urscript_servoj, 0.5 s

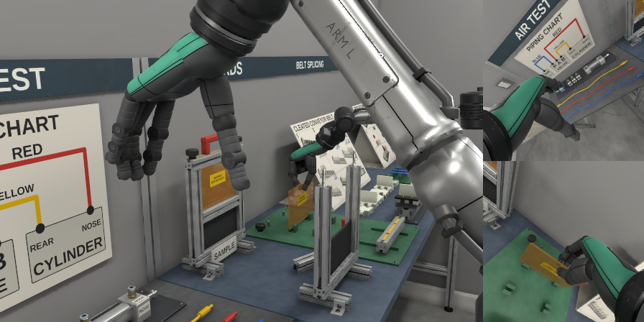R joints 88 62 -88 84 71 -49 25, 619 -344 116, 4 0 -100, 100 7 4, 0, tips 15 38 124, 23 53 124, 5 52 125, -10 43 56, -22 42 51. L joints 10 78 41 110 83 -102 12, 381 459 359, 0 0 -100, -100 0 0, 96, tips 15 12 123, 21 -106 124, 4 -106 125, -13 -107 122, -28 -104 102. Torso joints 296. Base. Camera 105 806 465, 51 -83 -21, -85 -52 -2
servoj([1.5286, 1.0791, -1.5418, 1.4726, 1.2448, -0.8506, 0.4406]) # right
rq_move(255) # right
set_thumb([0.015, 0.038, 0.124]) # right
set_index([0.023, 0.053, 0.124]) # right
set_middle([0.005, 0.052, 0.125]) # right
set_ring([-0.010, 0.043, 0.056]) # right
set_little([-0.022, 0.042, 0.051]) # right
servoj([0.1707, 1.3590, 0.7131, 1.9114, 1.4509, -1.7762, 0.2023]) # left
rq_move(0) # left
set_thumb([0.015, 0.012, 0.123]) # left
set_index([0.021, -0.106, 0.124]) # left
set_middle([0.004, -0.106, 0.125]) # left
set_ring([-0.013, -0.107, 0.122]) # left
set_little([-0.028, -0.104, 0.102]) # left
set_torso([0.296])
set_base([0.000, 0.000, 0.0000])

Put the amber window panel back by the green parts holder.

servoj([1.5056, 1.0737, -1.5459, 1.4640, 1.2307, -0.8247, 0.4483]) # right
set_thumb([0.014, 0.047, 0.120]) # right
set_index([0.022, 0.048, 0.123]) # right
set_middle([0.005, 0.047, 0.122]) # right
set_base([0.000, 0.000, 0.0004])
